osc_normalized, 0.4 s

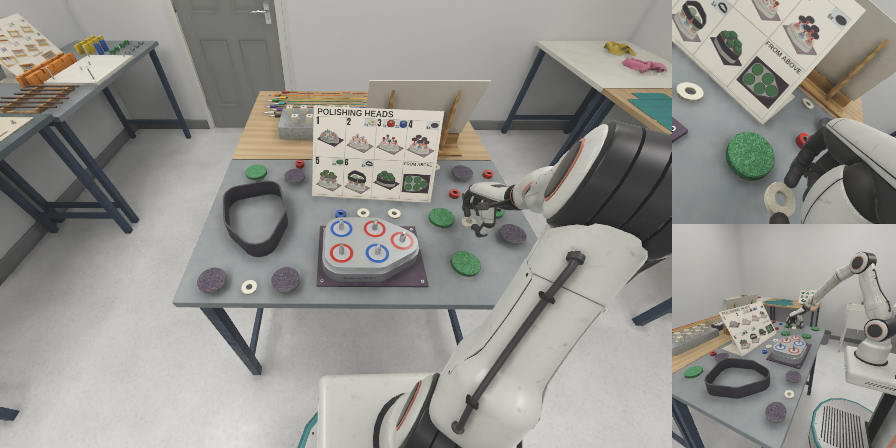R 605 -282 43, 1 0 -100, 100 6 1, 19, tips 24 39 154, 24 95 156, 9 62 93, -14 58 83, -31 58 75. Base. Camera 20 152 713, 66 -2 -75, -3 -100 0

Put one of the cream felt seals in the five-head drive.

[-0.050, 0.548, 0.211, -0.005, 0.005, -0.189, 0.95, 0.006, 0.012, -0.003, 0.006, -0.008, 0.001, 0.000, 0.000, -0.007, 0.000, 0.000, 0.000, 0.003, 0.000, -0.007, 0.000, 0.000, 0.000]
